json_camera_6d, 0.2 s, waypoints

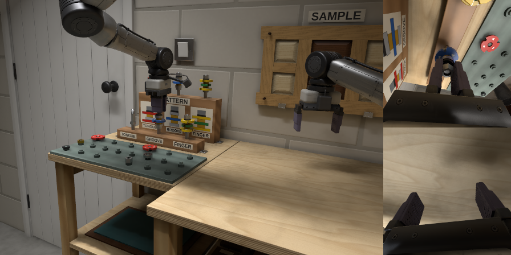R 352 -2 881, -3 97 24, 100 5 -7, 94. L -115 -67 1092, -3 97 24, -35 21 -91, 18. Base. Camera 325, 3 -97 -24
{"right": {"position": [0.352, -0.002, 0.881], "rotation": [0.080, -0.234, 0.969, 0.996, 0.047, -0.071], "gripper": 0.094}, "left": {"position": [-0.115, -0.067, 1.092], "rotation": [0.936, 0.109, -0.335, -0.351, 0.210, -0.912], "gripper": 0.018}, "base": [0.000, 0.000, 0.000]}

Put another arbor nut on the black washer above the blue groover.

{"right": {"position": [0.352, -0.002, 0.880], "rotation": [0.080, -0.233, 0.969, 0.996, 0.047, -0.071], "gripper": 0.094}, "left": {"position": [-0.115, -0.065, 1.093], "rotation": [0.671, 0.194, -0.716, -0.741, 0.136, -0.658], "gripper": 0.010}, "base": [0.000, 0.000, 0.000]}
